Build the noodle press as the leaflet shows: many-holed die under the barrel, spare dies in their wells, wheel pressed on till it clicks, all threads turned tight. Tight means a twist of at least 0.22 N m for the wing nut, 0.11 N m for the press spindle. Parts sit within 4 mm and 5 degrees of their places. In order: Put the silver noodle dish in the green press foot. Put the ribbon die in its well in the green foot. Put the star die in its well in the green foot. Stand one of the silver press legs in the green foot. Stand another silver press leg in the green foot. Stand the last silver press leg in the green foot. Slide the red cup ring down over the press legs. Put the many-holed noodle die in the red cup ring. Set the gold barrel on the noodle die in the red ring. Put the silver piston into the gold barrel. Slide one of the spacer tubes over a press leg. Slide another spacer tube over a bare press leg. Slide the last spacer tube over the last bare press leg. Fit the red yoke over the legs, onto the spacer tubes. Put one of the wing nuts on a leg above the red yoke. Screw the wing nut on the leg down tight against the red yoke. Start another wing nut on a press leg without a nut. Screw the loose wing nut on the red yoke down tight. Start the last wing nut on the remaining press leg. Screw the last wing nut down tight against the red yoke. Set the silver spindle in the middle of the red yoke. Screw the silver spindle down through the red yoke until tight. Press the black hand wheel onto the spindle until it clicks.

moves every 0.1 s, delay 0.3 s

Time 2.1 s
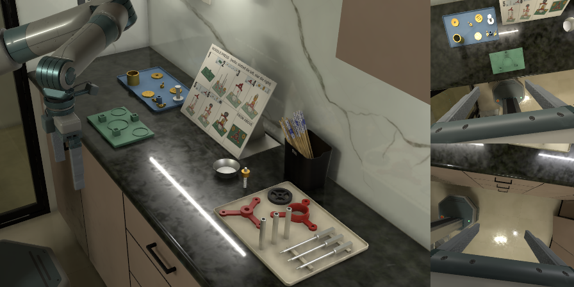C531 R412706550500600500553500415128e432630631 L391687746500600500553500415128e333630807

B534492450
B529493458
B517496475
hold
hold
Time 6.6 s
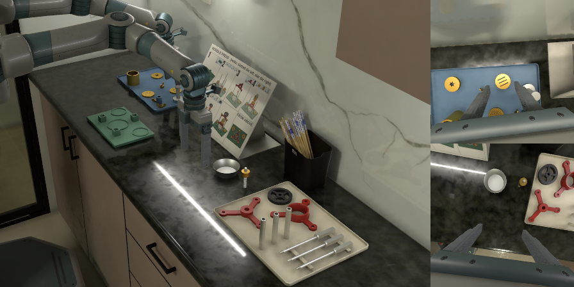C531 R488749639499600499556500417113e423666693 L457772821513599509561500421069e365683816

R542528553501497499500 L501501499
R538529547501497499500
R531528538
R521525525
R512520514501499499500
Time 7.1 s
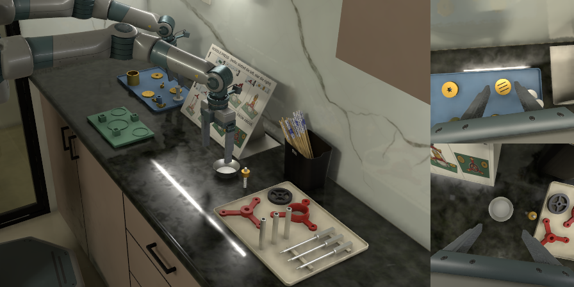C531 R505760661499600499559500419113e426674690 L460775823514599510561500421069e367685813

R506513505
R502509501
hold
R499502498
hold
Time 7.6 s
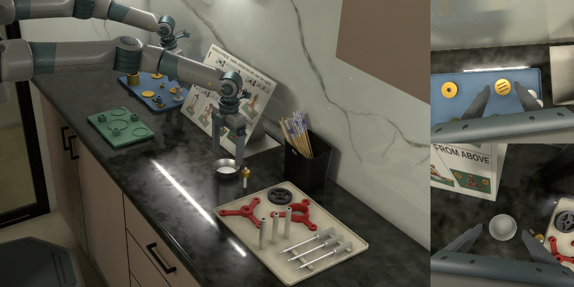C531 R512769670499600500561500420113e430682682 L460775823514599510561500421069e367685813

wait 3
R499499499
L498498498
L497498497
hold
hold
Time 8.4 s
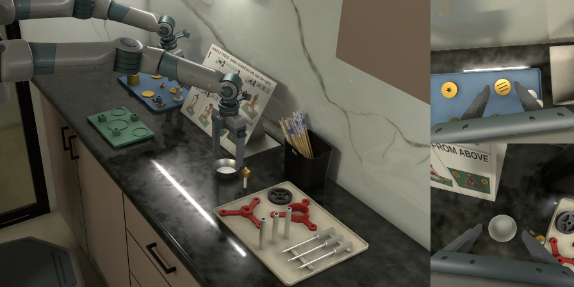C531 R512771670500600500561500421113e430683682 L460775823514599510561500421069e367685813

L499498499
L499498499
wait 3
Re501509495
hold
Re500513495
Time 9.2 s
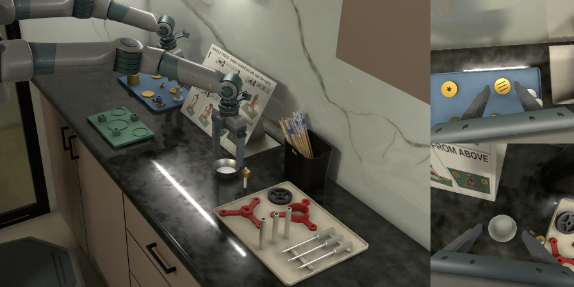C531 R513771670500600500561500421113e430683682 L459774822514599510561500421069e367685813

hold
hold
hold
hold
R499500499500500500493
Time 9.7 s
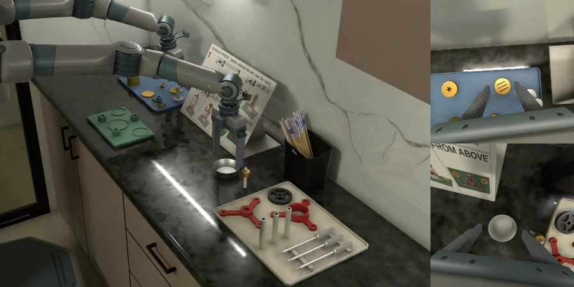C531 R512771670500600500561500421113e429686682 L459774822514599510561500421069e367685813

R498505498
R497512497500500500492
R497521496
R497527497
R498525497
R499518499500500499500
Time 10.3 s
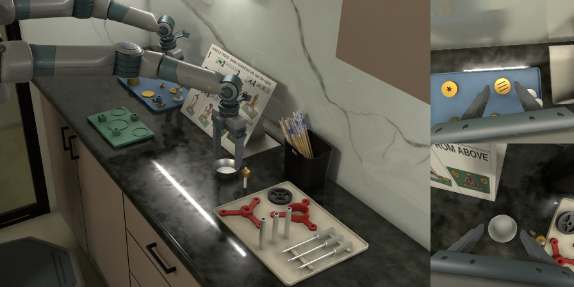C531 R512772670500600500561500421103e429687681 L459774822514599510561500421069e367685813

R499510499
hold
hold
R498500499
R498500499500500500460
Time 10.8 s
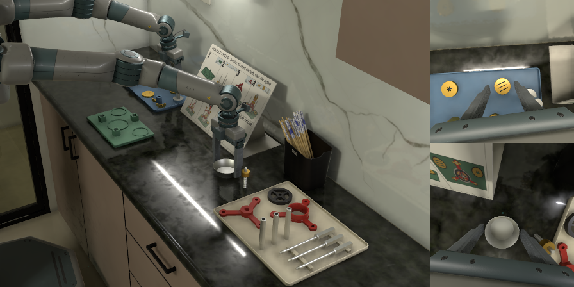C531 R512781669500600500561500420103e429692679 L459774822514599510561500421069e367685813

R498499499500500500460
R499499499500500500460
R499499499500500500490
R499499499500500500490
R499499499500500500490
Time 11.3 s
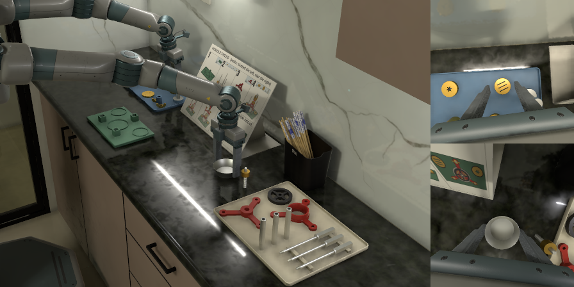C531 R512782670500600500561500421091e429693679 L459774822514599510561500421069e367685813

hold
hold
R498499499
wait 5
R497498498
hold
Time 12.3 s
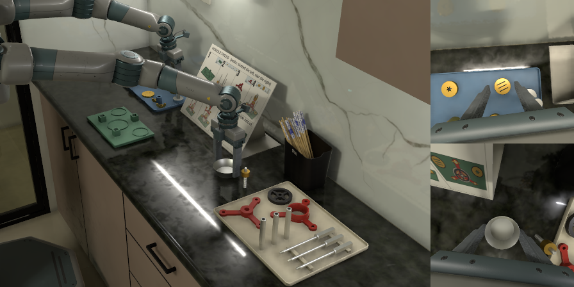C531 R512782670500600500561500420090e429693679 L459774822514599510561500421069e367685813

hold
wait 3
Re501511493
Re499518492
Re498523491
Re498522490
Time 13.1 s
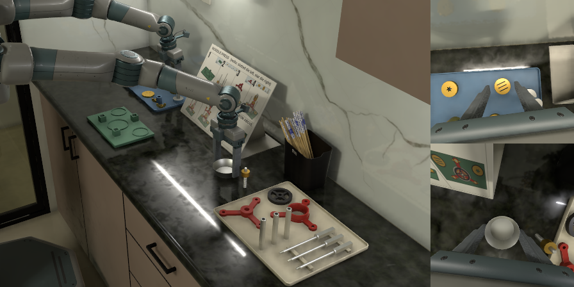C531 R512781669500600500561500421090e429693679 L459774822514599510561500421069e367685813

Re499521488
Re499520487
Re500520486
Re500519485
Re501518484
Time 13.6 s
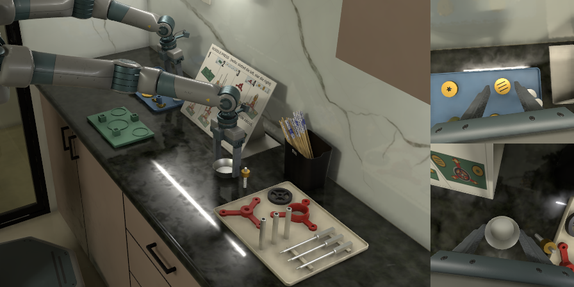C531 R512781669500600499561499420090e427700678 L459774822514599510561500421069e367685813

Re501517483
hold
hold
hold
hold
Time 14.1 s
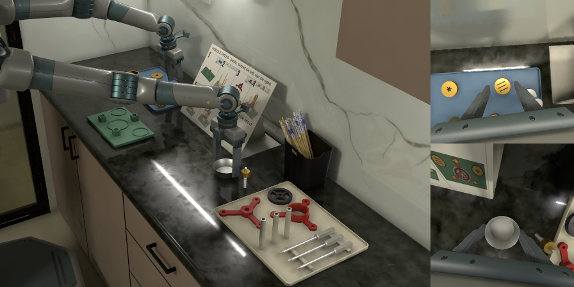C531 R512781669500600499561499421090e426708674 L459774822514599510561500421069e367685813

hold
Re503503491
Re503508486
Re503512482
Re503513479
Re504512478
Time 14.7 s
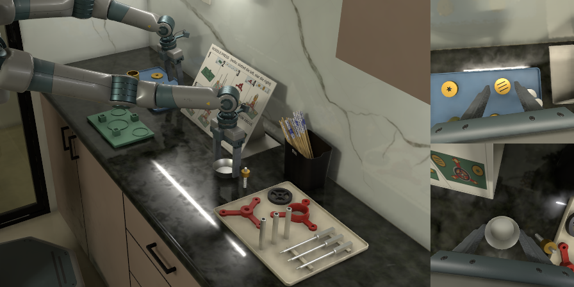C531 R512781669500600500561500421090e426710673 L459774822514599510561500421069e367685813

R498499499e504511477
Re505510477
Re505508476
Re506506476
Re506505476
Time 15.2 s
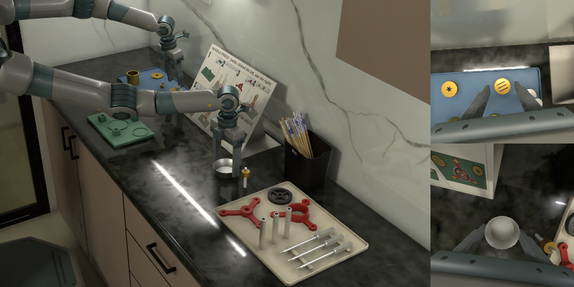C531 R512781669500600499561499420090e426716666 L459774822514599510561500421069e367685813

Re507503476
Re507502476
Re508500476
Re508498476
Re508497477
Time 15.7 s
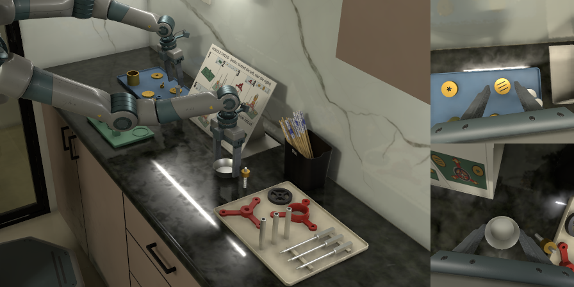C531 R512781669500600499561499421090e427721657 L459774822514599510561500421069e367685813

Re508495477
Re509494478
Re509492478
Re509491479
Re509489480
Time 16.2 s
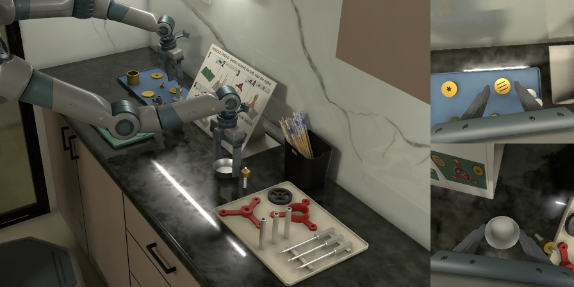C531 R512781669500600499561499421090e429722648 L459774822514599510561500421069e367685813

Re509488481
Re510486482
Re510485483
Re510484484
Re509484486
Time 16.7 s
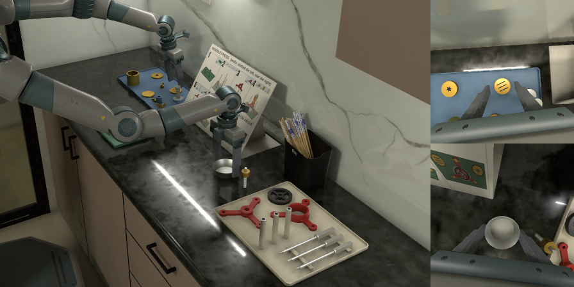C531 R512781669500600499561499421090e432721639 L459774822514599510561500421069e367685813

R498498499501500500500e510483486
Re509482488
Re509482489
Re509481492
Re509480493
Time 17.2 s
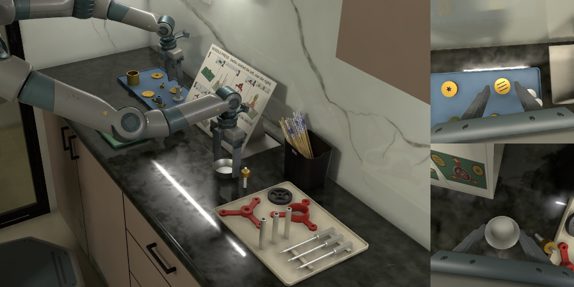C531 R512781669500600499561499421090e435716631 L459774822514599510561500421069e367685813

R498496499e510480495
R499490500
R499484502
R500479509
R500477520
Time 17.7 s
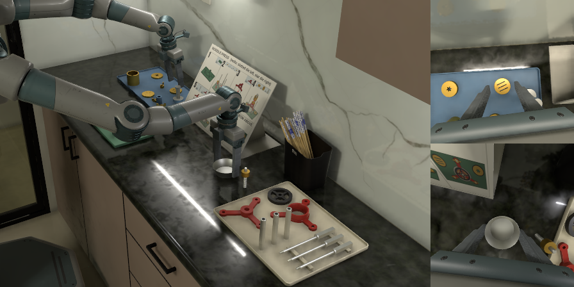C531 R512781669500600499561499421090e438709625 L459774822514599510561500421069e367685813

R498476537
R492476551
R481478560e502487540
R470480563
R459483561
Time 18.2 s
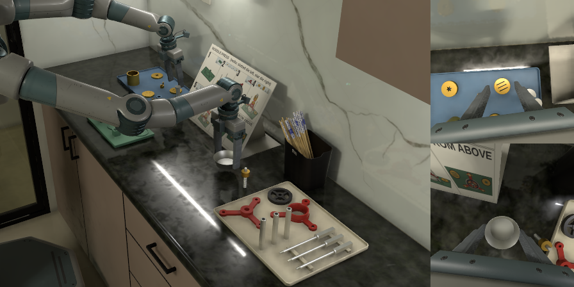C531 R512774675500600500561500421090e440704627 L459774822514599510561500421069e367685813

R453486558
R448488555
R445490553
R442491551
R440492548e492510523
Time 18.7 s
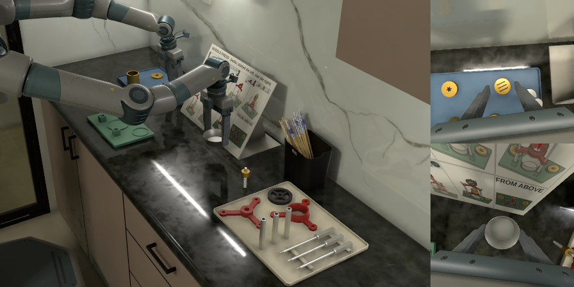C531 R501767699501600499561499421090e440703638 L459774822514599510561500421069e367685813

R439492546
R437494544
R436495543e490509526
R435496541e493502524
R433496538e496495522
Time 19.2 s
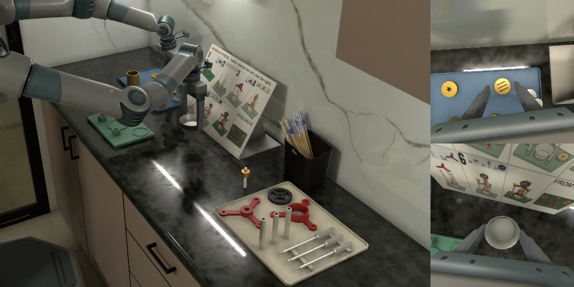C531 R478764720501600500561499421090e436709646 L459774822514599510561500421069e367685813

R432497535e496495522
R430498532e496493522
R429500529e494496523
R428502525e495493522
R427505518e493499519
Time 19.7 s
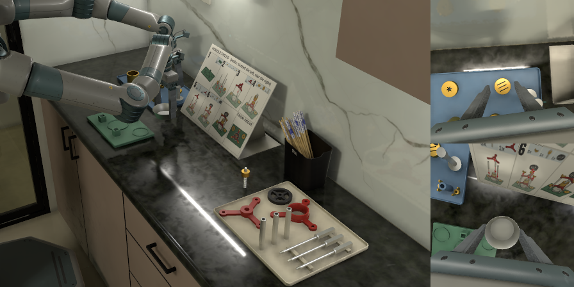C531 R452762736501600500561499421090e434710654 L459774822514599510561500421069e367685813

R427507508e494502514
R432510498e496502508
R444513489e498505499
R460515485
R477517487
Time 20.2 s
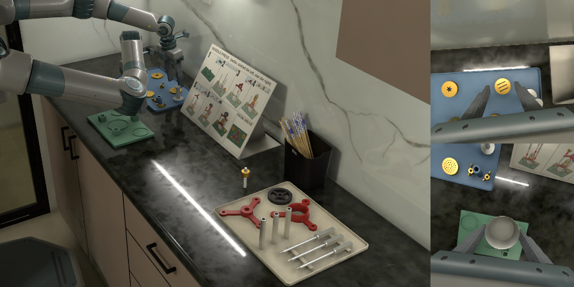C531 R423764746501600500561499421090e431709662 L459774822514599510561499421069e367685813

R489516492
R496513497
R498509499
R499504499
hold
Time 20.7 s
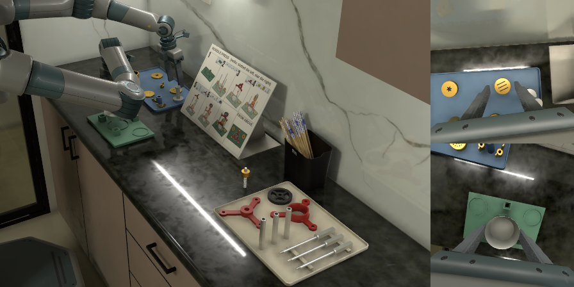C531 R408770743501600500561500421090e430712661 L459774822514599510561500421069e367685813

R500500498
hold
hold
hold
hold
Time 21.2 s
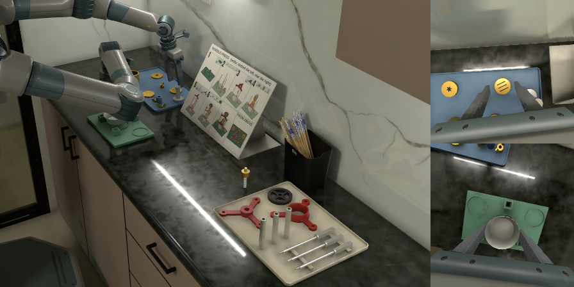C531 R407773742500600500561500421090e430713661 L459774822514599510561500421069e367685813

hold
hold
R500498499
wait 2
R500500499
R501502499
R501504499500500501500
R502505499
R501506498
R501506499
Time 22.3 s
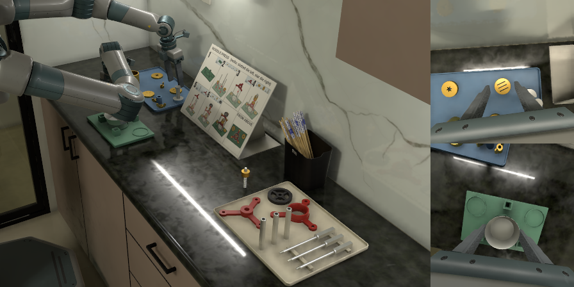C531 R408774742500600500561500421090e430714661 L459774822514599510561500421069e367685813

R500507499
R500506499
R499506499
R499506499
hold
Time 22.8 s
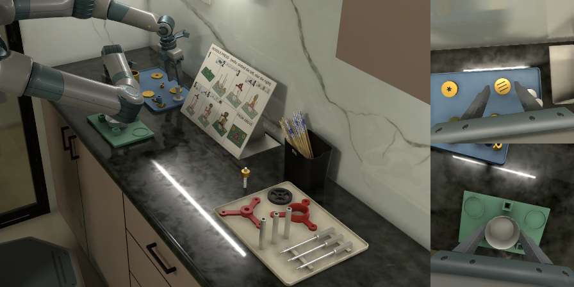C531 R408776742499600500561500421090e429715660 L459774822514599510561500421069e367685813

hold
R499499499
hold
hold
hold
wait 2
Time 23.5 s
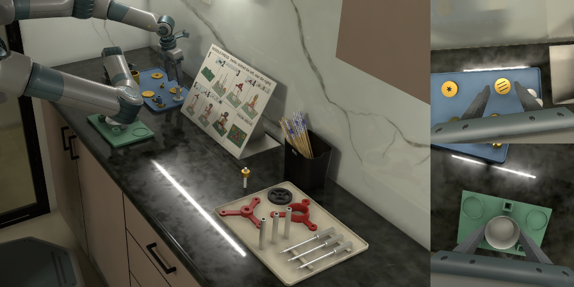C531 R408778743500600499561500421090e429716661 L459774822514599510561500421069e367685813

R500499498500500500515
hold
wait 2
R499497499 L499500499500500500497
R499491499 L499504499500500500497
R499482498 L499510499
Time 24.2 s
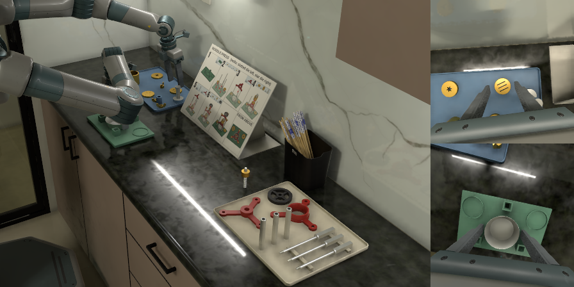C531 R408778742500600499561500421105e429716660 L459774822514599510561500421069e367685813

R501470496 L499516498501500500500
R504462490 L499519498
R511458476e521469481 L499516498
R519459460e527463465 L500511499
R525464447e528465450
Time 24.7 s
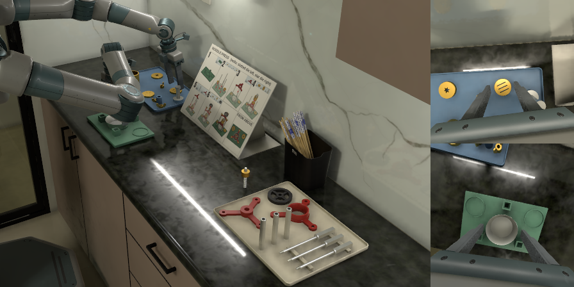C531 R409772742500600500561500421105e430714660 L459778822514599510561500421066e368686812

R528470439 L499502498500500500460
R530475435 L499500498500500500460
R531478433 L498499498500500500490
R531482432 L498499499500500500490
R532484432500500500500 L498499499500500500490
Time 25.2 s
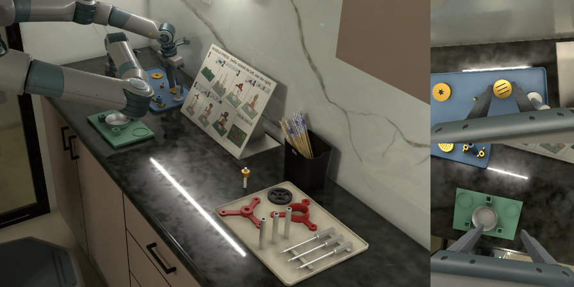C531 R417758725500600500561500421105e439702647 L460782822514598511561500421053e369689810

R532487432
R531491433
R529495438
R525500446
R519504460 L499499499
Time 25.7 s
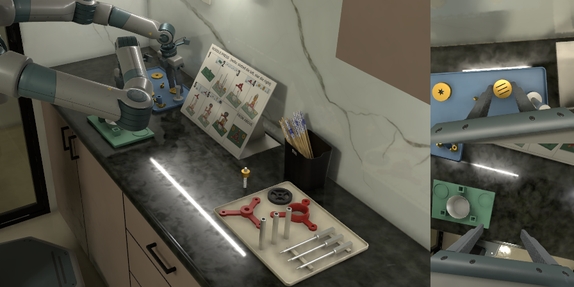C531 R430751698500600501561501421105e442697618 L460782822514598511561500421053e368689810

R512507472
R507507484
R503505491
R501503496
R500502498
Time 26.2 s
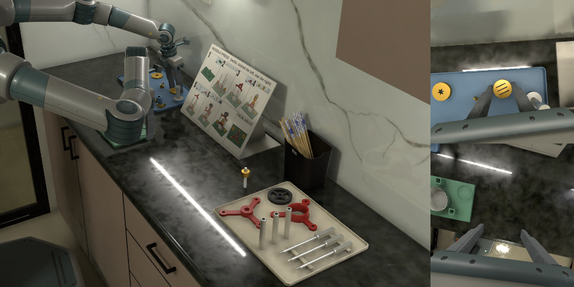C531 R439752680500600501561501421105e439694596 L459782822514598511561500421053e368689810

hold
hold
hold
hold
hold
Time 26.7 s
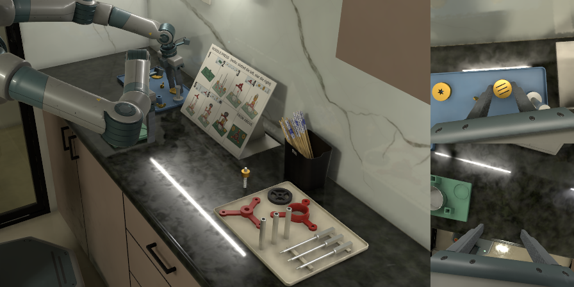C531 R440753678500600500561500421105e438695594 L460782822514599511561500421053e369689810

hold
R499499501 L499500500
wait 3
L498493500
L497485499
L492473494
L484465486
L472464473
R498499499 L459470461
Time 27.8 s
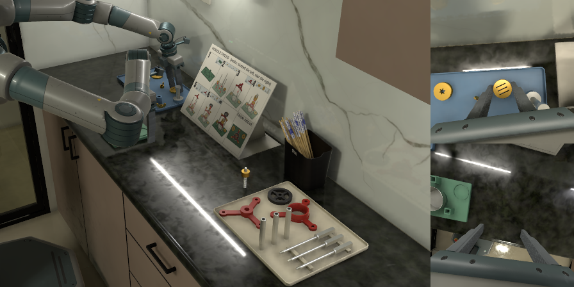C531 R440754679500600500561500421105e438695594 L459780822514599511561500421053e368689811

L450477452
L445484447
L444489445
L443493445
L443496445
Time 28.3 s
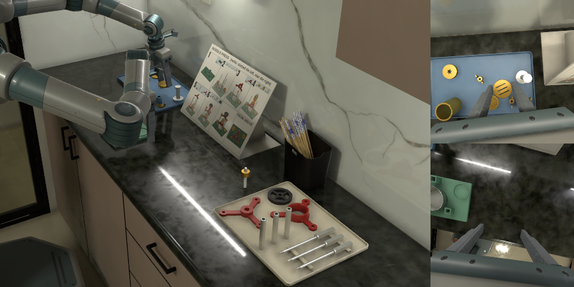C531 R440753679500600500561500421105e438695594 L447768809515598511561500421053e358680821

L443498445
L443502444e493502504
L444505445
L449511450
L456515457
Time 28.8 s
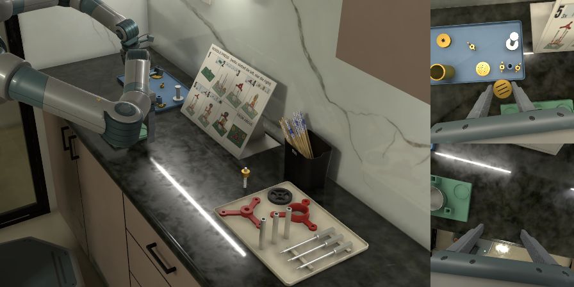C531 R440753679500600500561500421105e438695594 L424766787515598511561500421053e349678828

L469518470
L481518482
L491515492
L496510497
L498505499
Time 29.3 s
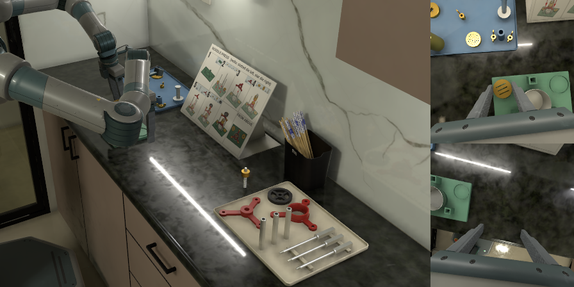C531 R440753679500600500561500421105e438695594 L407772770514598511561500421053e348682828

hold
L499501499
hold
hold
L499499500
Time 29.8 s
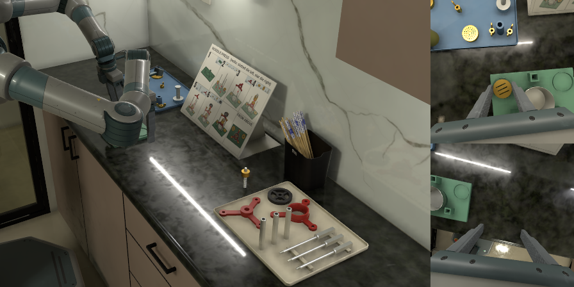C531 R440753679500600500561500421105e438695594 L406775769514598511561500421053e348685827

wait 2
L499500500
L499502500
L498504501501499499500
L498506501
L498506500
L499506500
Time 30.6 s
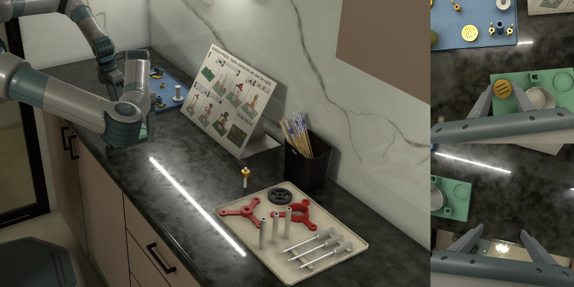C531 R440753679500600500561500421105e438695594 L406776769514599511561500421053e348685827

L500506500
L500507500
hold
L499503499
L499499500
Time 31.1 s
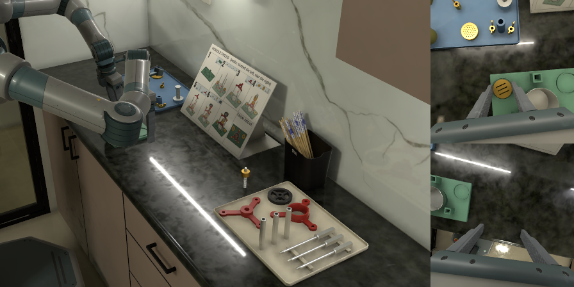C531 R440753679500600500561500421105e438695594 L406779769514598511561500421053e348687827

hold
hold
hold
hold
hold
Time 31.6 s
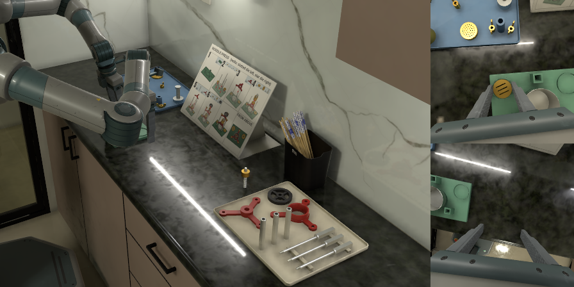C531 R440754679500600500561500421105e438695594 L406780769514598511561500421053e348687827

L498499499500500500514
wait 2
L499499500
L499496500
L499490500
L501481504
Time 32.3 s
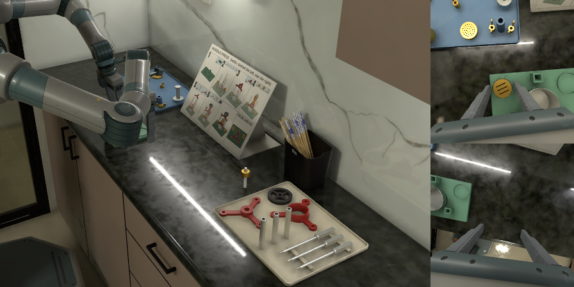C531 R440753679500600500561500421105e438695594 L406779769514598511561500421067e348687827

L503472510500499500500
L507469524500498500500
L513471541500496500500
L518476556500495500500
L521482565500494500500
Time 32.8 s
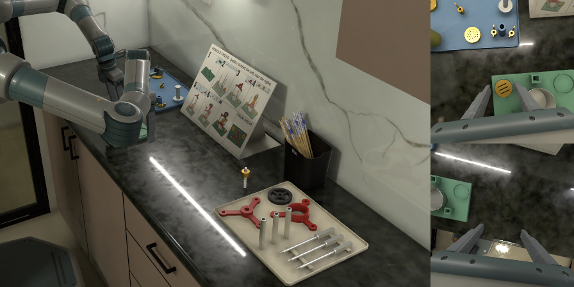C531 R440753679500600500561500421105e438695594 L406774771514598511562500421067e347685828

L522487569500494500503
L522491569500494500500
L522493570500494500500
L523494570500494500500e494495503
L523496571500494500500e498496501
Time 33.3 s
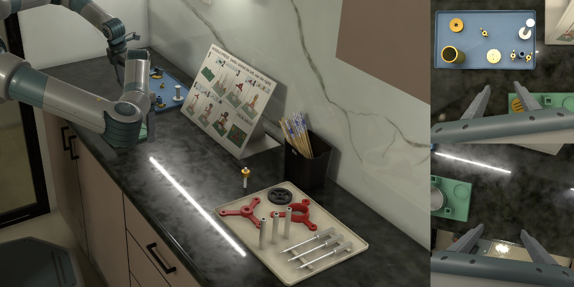C531 R440753679500600500561500421105e438695594 L414766794513598512567500426070e339678833

L523498571501495499500e503497499
L523500570501495499500
L523501570501494499500
L523504570501494500500
L523507570501494500500
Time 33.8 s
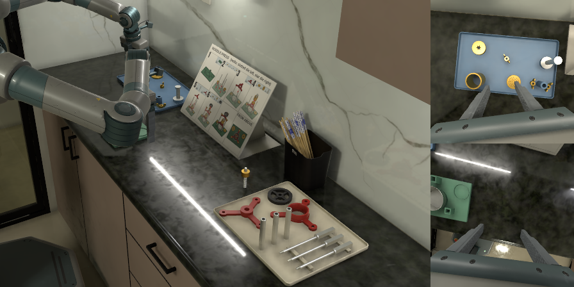C531 R440753679500600500561500421105e438695594 L423764823512599512573500431070e335675835

L521510564501495500500
L518514555501495499500
L512517540
L507517525
L503514511
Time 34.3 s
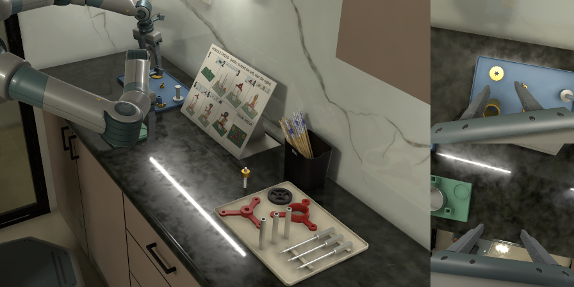C531 R440753679500600500561500421105e438695594 L433767851510599512578500437070e342678832

L501511503
L500506500
L500504499
hold
L499500499
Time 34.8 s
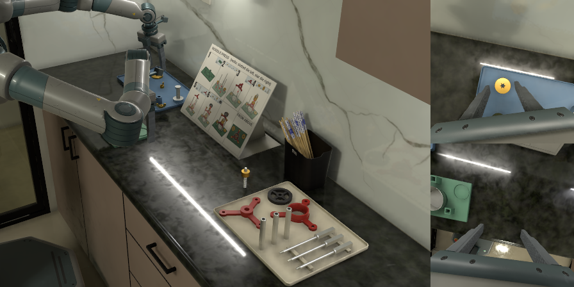C531 R440753679500600500561500421105e438695594 L435773860511599513579500439070e349683827

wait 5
L499498498
hold
hold
hold
L499504499500499500497
L499510499500499500496
L500517499
